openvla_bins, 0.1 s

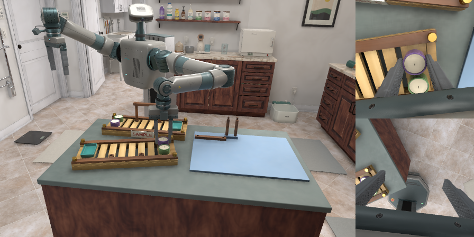R -603 -246 1312, -2 91 41, -75 -28 59, 128. L -67 101 1192, -3 91 41, 99 -3 12, 49. Base. Camera 636, 2 -91 -40

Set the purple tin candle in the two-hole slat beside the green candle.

128 128 128 128 128 128 255 128 129 129 128 128 128 75 128 128 128
